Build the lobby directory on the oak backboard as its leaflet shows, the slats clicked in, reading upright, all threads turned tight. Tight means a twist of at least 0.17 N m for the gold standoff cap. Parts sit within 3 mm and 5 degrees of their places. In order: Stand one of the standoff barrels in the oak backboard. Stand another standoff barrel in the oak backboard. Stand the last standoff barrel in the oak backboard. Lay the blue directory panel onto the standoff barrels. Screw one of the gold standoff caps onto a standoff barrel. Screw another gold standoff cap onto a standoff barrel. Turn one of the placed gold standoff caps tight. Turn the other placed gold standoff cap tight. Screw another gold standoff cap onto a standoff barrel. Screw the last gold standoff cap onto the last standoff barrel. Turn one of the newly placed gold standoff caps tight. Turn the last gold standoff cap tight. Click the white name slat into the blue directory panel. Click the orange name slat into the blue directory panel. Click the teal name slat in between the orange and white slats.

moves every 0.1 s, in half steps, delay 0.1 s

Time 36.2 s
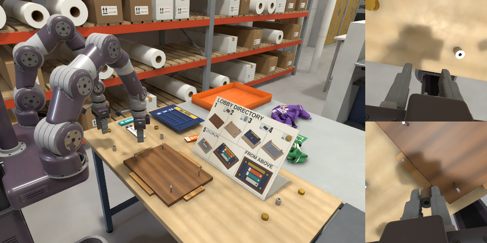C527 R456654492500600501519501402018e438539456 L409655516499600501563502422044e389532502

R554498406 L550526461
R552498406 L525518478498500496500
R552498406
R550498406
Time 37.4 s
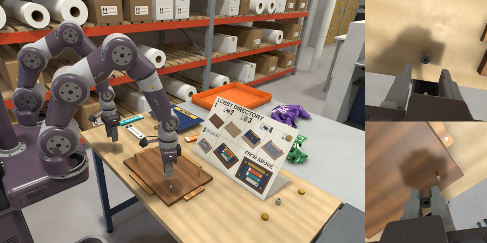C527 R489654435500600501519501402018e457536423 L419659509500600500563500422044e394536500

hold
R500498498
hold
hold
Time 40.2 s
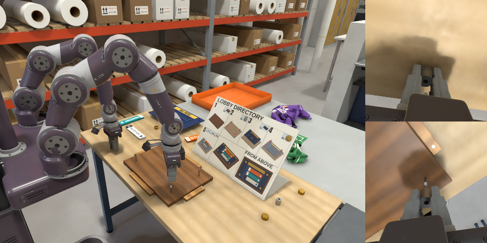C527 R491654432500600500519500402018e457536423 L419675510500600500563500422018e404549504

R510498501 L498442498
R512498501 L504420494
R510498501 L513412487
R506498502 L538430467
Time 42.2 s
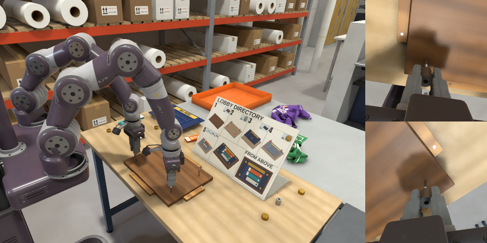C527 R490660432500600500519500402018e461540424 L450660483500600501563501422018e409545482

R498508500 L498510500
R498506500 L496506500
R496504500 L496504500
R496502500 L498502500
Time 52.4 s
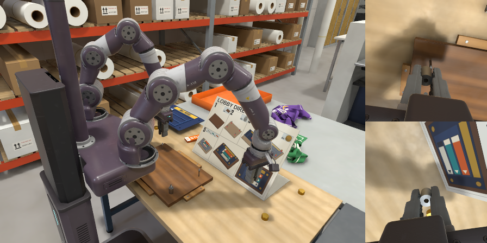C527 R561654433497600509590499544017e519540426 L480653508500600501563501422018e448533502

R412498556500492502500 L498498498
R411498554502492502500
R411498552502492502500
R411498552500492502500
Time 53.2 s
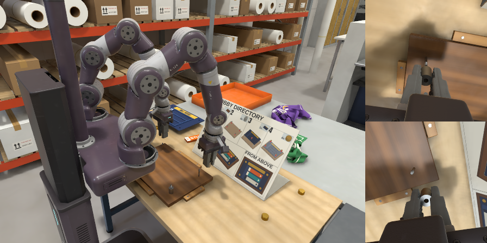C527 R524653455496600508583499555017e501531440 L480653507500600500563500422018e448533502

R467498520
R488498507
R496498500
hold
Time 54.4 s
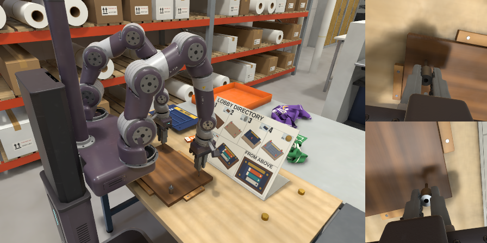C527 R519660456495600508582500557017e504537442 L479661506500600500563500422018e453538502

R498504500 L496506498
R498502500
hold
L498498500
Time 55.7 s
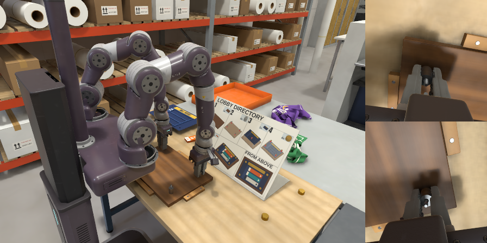C527 R519669456495600508582500557018e507545443 L479670506500600500563500422018e459545503

hold
hold
hold
hold
R498472500 L496480498
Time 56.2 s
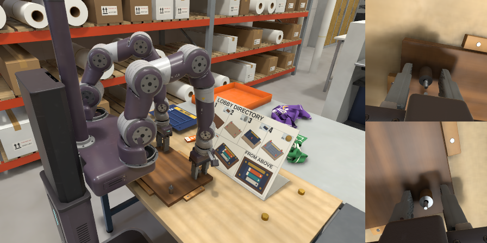C527 R519670456494599509582500557044e507545443 L479670506500600500563500422044e459545503

R498444504 L498460500
R497428522496500498500 L498446504
R501428548494500496500 L497438510500502500526
R505452576494500496500 L502444530500516500500
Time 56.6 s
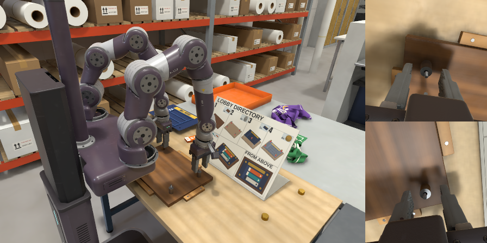C527 R520658459496600507582499557044e502534445 L479661507500600500563500422046e452537503

R506478596494500496500 L505456552500530500500
R509492606494500496500e499510568 L506472564500536500500e485490517
R509498604494500496500e503506540 L509484570500536500500e494498536
R508498588496500496500e496520554 L509490572500536500500e500500524
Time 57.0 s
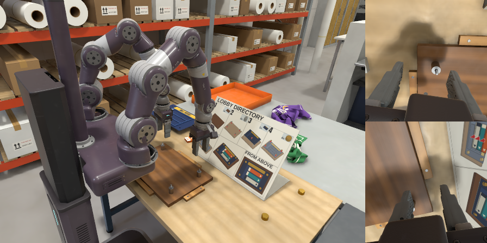C527 R522654480498600502582500557044e500535458 L480653518501600500544500410070e448534509

R504498566496500496500e500508526 L507494572502538500500e501506538
R501498538e498510524 L507492572502538500500e501502522
Re501504508 L507494572502536500500e503510538
L507494572502536500500
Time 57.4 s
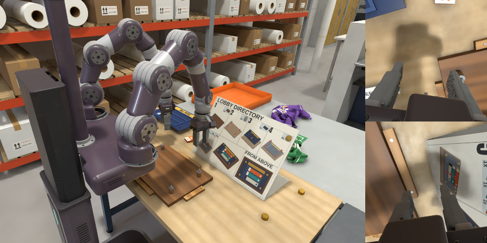C527 R523654492500600499582500557044e499537464 L482651533500600499518499402070e448535518

L509494572502538500500
L509494572502538500500
L509494572502536500500
L507494572502536500500
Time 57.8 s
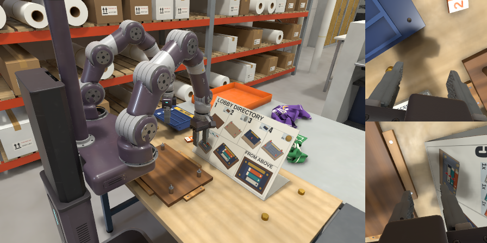C527 R523654492500600500582500557044e499537464 L484650549500600499490499401070e448538526

L507492572502538500500
L507492572504538500500
L509494572504536500500
L509494570502536500500
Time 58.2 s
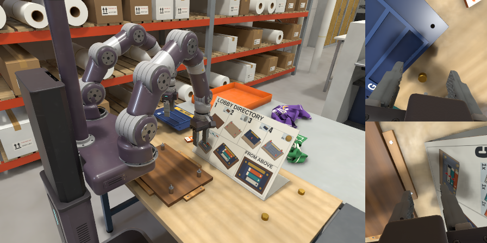C527 R523654492500600500582500557044e499537464 L486649565500600499462500407070e448542534

L509494570502536500500
L509494570502536500500
L507494570502538500500
L506494558502538498500
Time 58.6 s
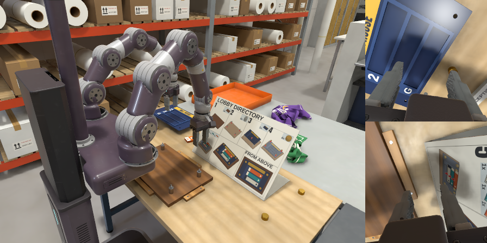C527 R523654492500600500582500557044e499537464 L488648580500600499438499421070e449548542

L505494542502534498500
L502496524502520500500
hold
L500498498
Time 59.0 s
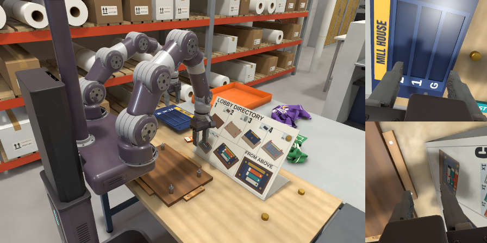C527 R523654492500600500582500557044e499537464 L489648589500600499424499435070e450552545

hold
hold
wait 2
L500498496
hold
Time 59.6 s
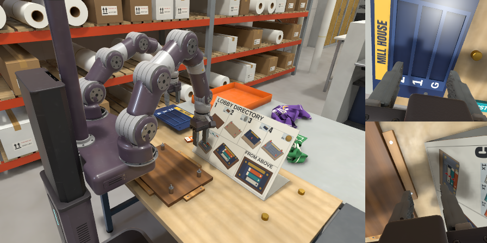C527 R523654492500600500582500557044e499537464 L489648588500600500424500435070e450551545

hold
hold
L502522502500502500500
L504546506
L505562508500502500500
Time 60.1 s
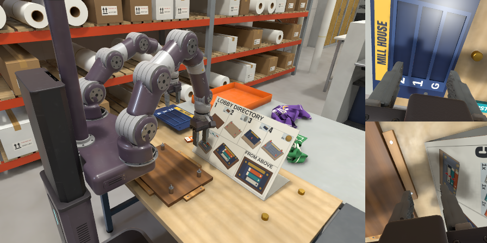C527 R523654492500600500582500557044e499537464 L489651589500600500423500436070e451555546

L502566506
L500562502
L498554498
L498538498
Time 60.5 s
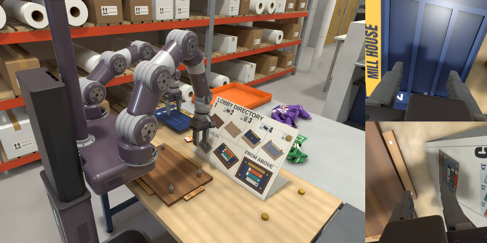C527 R523654492500600500582500557044e499537464 L490665590499600499423499436070e454565549

L500520498
hold
L500502498502500500460
L500502498500500500460
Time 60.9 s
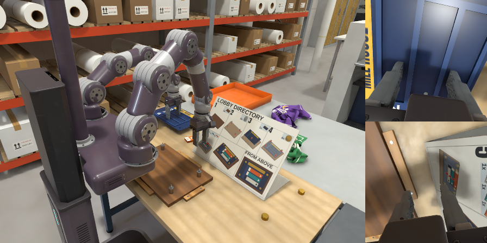C527 R523654492500600500582500557044e499537464 L490669590500600500423500436070e454566550

L498502498500500500460
L498502498500500498490
L498502498500500500490
L500502498500500500490
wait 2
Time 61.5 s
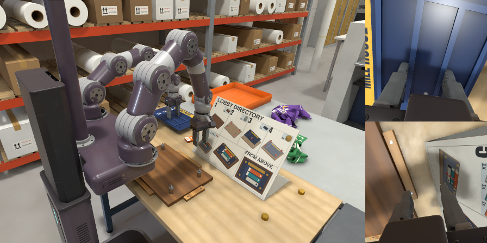C527 R523654492500600500582500557044e499537464 L490669590499600500423499436055e454567550

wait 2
R499470508506490506540 L498474498
R499440520515480511540 L498446494
R498414524517476515540 L490422473
R498400526517476515517 L480420441
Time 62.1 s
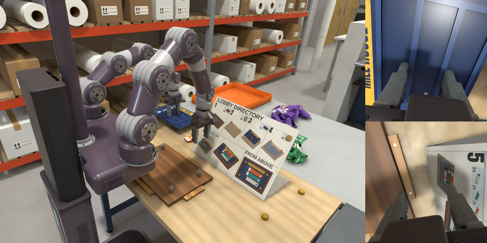C527 R523646495495600506576500565084e497532458 L490663589499600500423499436055e452558547

R497408522517476517500 L472442416500502500500
R497428518515478517500 L467472402500502500500
R499460512509486511500 L465490396
R500486504 L465492396
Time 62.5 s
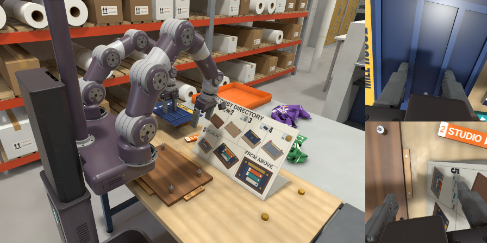C527 R523628500482597515565500576094e495528454 L484653571500600501423501437055e448544535

L463490396
L463490394
L463490394
L463492394
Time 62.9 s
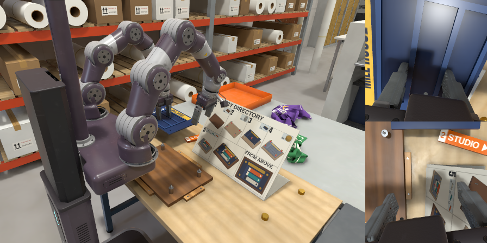C527 R523628501481597515564500577094e496528454 L476652548500600501423501437055e444535523

L463492396498502500500
L465492398
L470492412
L475494431
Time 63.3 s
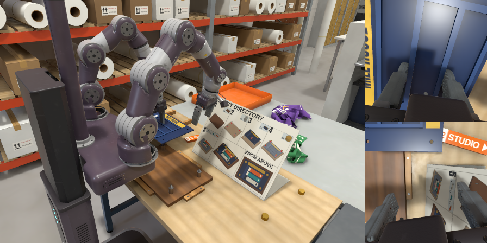C527 R523628500481597515564500577094e496528454 L469651526500600501422501437055e440530511

L486496463
L495496488
hold
hold
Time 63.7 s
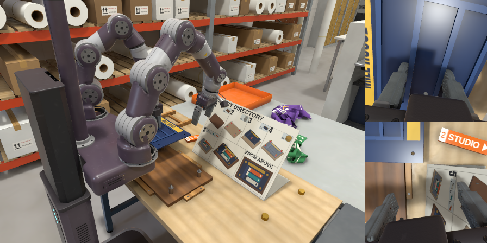C527 R523628500481597515564500577094e496528454 L467651520500600500422500437055e440530509

hold
B496495500
B488488500
B479479500
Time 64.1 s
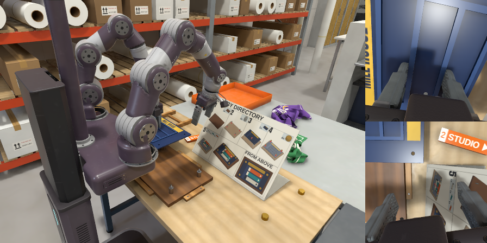C527 R523628500481597515564501577094e495528450 L467651519500600499422500437055e439530506

B471471500
B465464501
B461460501
B457456500
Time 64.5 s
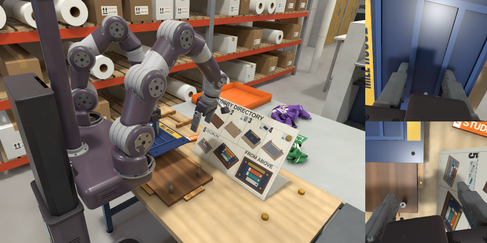C527 R521628480481597515564500577094e493528429 L464651499500600500422500437055e437529485

B455455500
B455454500
B457456500
B461460501
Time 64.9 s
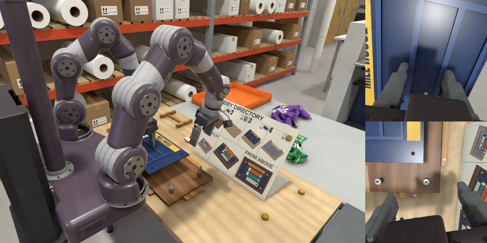C527 R518628452481597516564500577094e491528402 L462651471500600500422500437055e435530457

B466465501
B473472500
B480480500
B488488500
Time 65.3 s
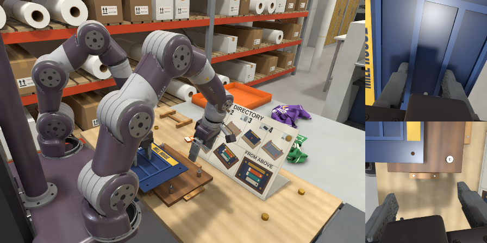C527 R517628432481597516564500577094e489528385 L460651451500600500422500437055e433530440

hold
hold
hold
hold
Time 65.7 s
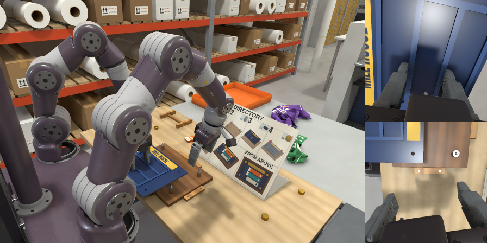C527 R516628430481597515564500577094e489528383 L460651449500600500422500437055e433530438

hold
hold
hold
L498496500
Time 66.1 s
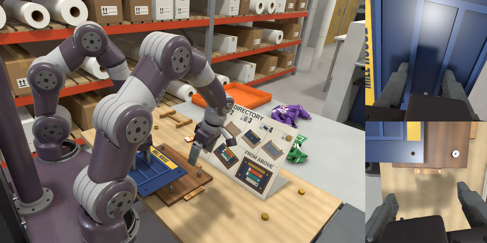C527 R516628430481597516564500577094e489528383 L460651449500600500422500437055e433530438

hold
hold
L513496511
L530496526
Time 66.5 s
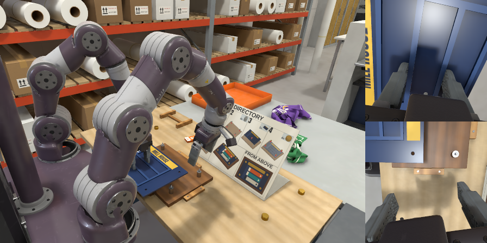C527 R516628430481597515564500577094e489528383 L460651449500600500422500437055e434530439

L545494539
L555494544
L559496548
L557496548
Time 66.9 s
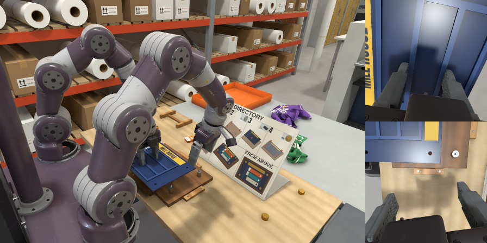C527 R516628430481597515564500577094e489528383 L471651458499600499422499437055e439534444

L547506541
L536514530
L519510515
L504500504
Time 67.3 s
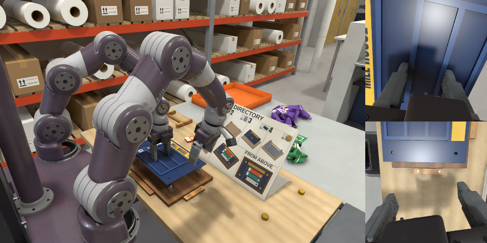C527 R516628430481597515564500577094e489528383 L481654467499600500422499437055e445539448

L498496498
hold
L498498500
L500510502
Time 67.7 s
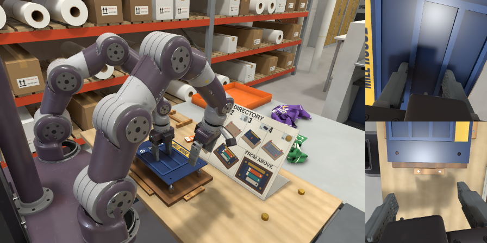C527 R516628430481597515564500577094e489528383 L481654467500600500422500437055e445539448

L500522502
L498522500
L498518500
L500510500
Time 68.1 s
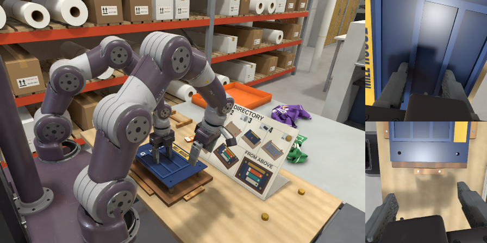C527 R516628430481597515564500577094e489528383 L481659467500600500422500437055e448543450

L498506498
L498506498
L498504498
L500500498
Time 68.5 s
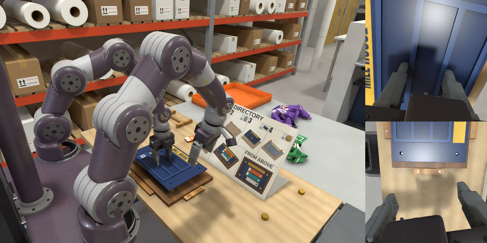C527 R516628430481597515564500577094e489528383 L481662467500600500422500437055e449544450

hold
hold
L498502498
L498506498
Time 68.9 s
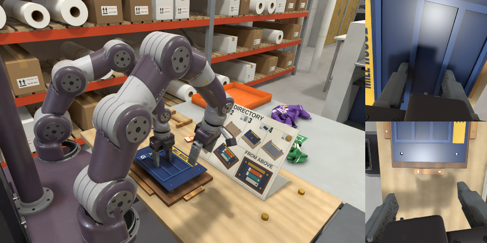C527 R516628430481597515564500577094e489528383 L481663467500600500423500437055e449544450

L498506500500500500500
L500506500500498500512
hold
hold
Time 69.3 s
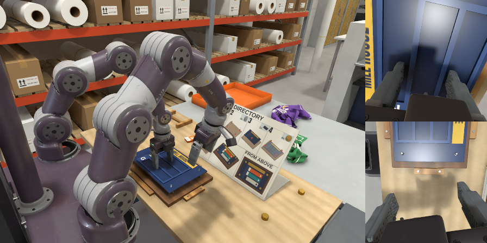C527 R516628430481597515564500577094e489528383 L481664467500600500423500436067e450546451

hold
L498500498
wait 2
R521508489498488496460 L496478500500484500484
R547520477495476492460 L490458505500468500500
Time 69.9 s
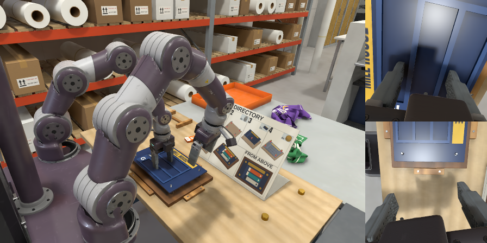C527 R518629429482597514561500579079e490529383 L481663467500600500426500433052e449545451

R566530470495472492471 L477454522500464500500
R578536465495470492500 L461458541500462500500
R586538462495470490500 L451472553500462500500
R588538462495470488500 L446488560500462500500
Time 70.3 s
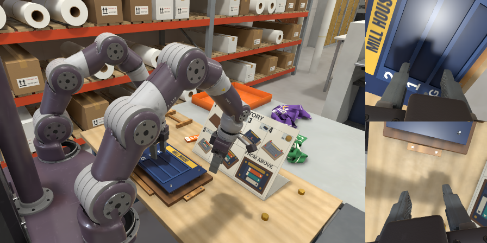C527 R535636422484598507542500591050e501536385 L474654475501600500448500414051e441538453

R588540462497472488500 L444498560500462502500
R588540462497472490500 L442500560500462502500
R588540460497470488500 L442498560500462502500
R588540462497470488500 L442498560502462500500
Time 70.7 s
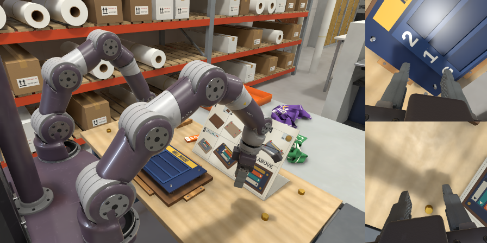C527 R554645414490599502520500598050e512546384 L462654488500600499475499403051e434538461

R586542464499470488500 L442500560502462500500
R580548465499472488500 L442500560500462502500
R562548472499472488500 L444498562500462502500
R543542481501472488500 L444498562502464502500
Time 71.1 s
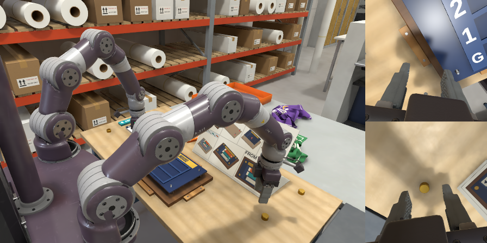C527 R570656408496600500498500600050e521558383 L450654502501600499504499400051e427539468

R523524490501482492500 L442500560502464502500
L442500560500462500500
L442498562500462500500
L442498562502462502500
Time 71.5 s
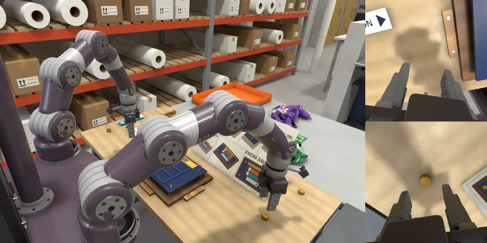C527 R574659406500600500490500600050e523560382 L437654515501600499532499405051e420541475

L444500562502462502500
L444500562502462502500
L444500560502462500500
L442498560500462500500
